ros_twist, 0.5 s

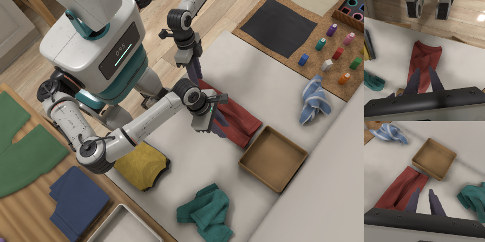R 565 -31 108, 43 10 -90, 28 -96 3, 30. L 384 96 102, 30 -17 -94, -21 95 -24, 30. Base. Camera 692 -330 1065, -26 25 -93, 85 52 -10

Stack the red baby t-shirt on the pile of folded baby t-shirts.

right_twist: {linear: {x: -0.102, y: -0.044, z: 0.006}, angular: {x: -0.06, y: 0.11, z: 0.56}}
right_gripper: {position: 0.035}
left_twist: {linear: {x: -0.020, y: 0.067, z: -0.001}, angular: {x: -0.38, y: 0.20, z: 0.54}}
left_gripper: {position: 0.039}
cmd_vel: {linear: {x: 0.000, y: 0.000}, angular: {z: 0.000}}
